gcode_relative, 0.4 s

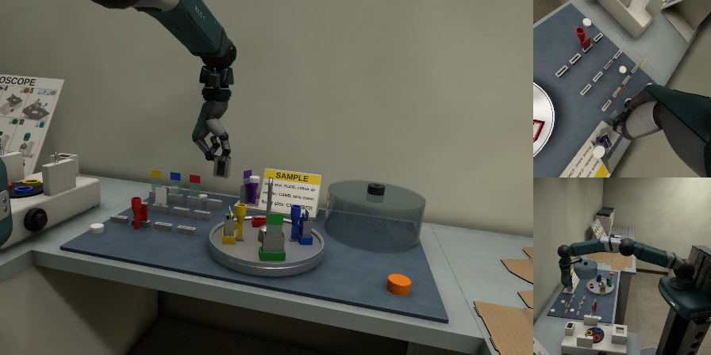R 664 -279 118, -23 -56 -80, 31 73 -60, 0, tips 20 51 114, 20 42 63, 5 44 116. Base. Camera -186 -270 313, 96 -12 -26, -10 -99 7

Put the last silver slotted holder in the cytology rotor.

G91 G1 X-63.8 Y-37.4 Z25.3 A0.0 B0.1 C13.3 S0.0
